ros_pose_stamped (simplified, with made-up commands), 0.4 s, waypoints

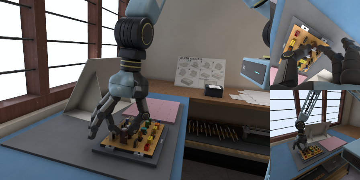R 540 361 89, 5 3 -100, 84 54 6, 18, tips 0 -23 175, 30 94 177, 0 19 178, -30 95 176. Base. Camera 346 827 330, 33 -92 -23, -94 -35 6
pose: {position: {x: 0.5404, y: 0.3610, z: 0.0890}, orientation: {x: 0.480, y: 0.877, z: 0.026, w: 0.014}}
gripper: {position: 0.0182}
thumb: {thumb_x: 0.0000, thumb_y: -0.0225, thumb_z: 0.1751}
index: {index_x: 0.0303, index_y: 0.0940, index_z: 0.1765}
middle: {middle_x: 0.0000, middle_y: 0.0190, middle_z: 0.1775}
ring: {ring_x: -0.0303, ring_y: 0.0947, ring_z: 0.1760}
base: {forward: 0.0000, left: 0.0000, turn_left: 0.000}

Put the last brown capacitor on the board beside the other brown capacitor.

pose: {position: {x: 0.5415, y: 0.3603, z: 0.0868}, orientation: {x: 0.473, y: 0.881, z: 0.026, w: 0.014}}
gripper: {position: 0.0047}
thumb: {thumb_x: 0.0000, thumb_y: -0.0065, thumb_z: 0.1690}
index: {index_x: 0.0303, index_y: 0.0941, index_z: 0.1765}
middle: {middle_x: 0.0000, middle_y: -0.0061, middle_z: 0.1665}
ring: {ring_x: -0.0303, ring_y: 0.0955, ring_z: 0.1759}
base: {forward: 0.0001, left: 0.0000, turn_left: 0.001}
